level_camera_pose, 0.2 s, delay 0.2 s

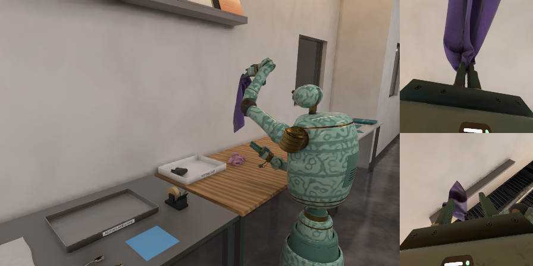R 348 451 1636, -79 -57 22, -28 1 -96, 57. L 303 3 1699, -45 29 84, -88 0 -47, 7. Base. Camera 706, 0 22 98, 100 1 0
R587613659421443522472501404057 L576501675455529584412500453007 B500500500

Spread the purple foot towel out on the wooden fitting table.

L576501675455529584412500453005
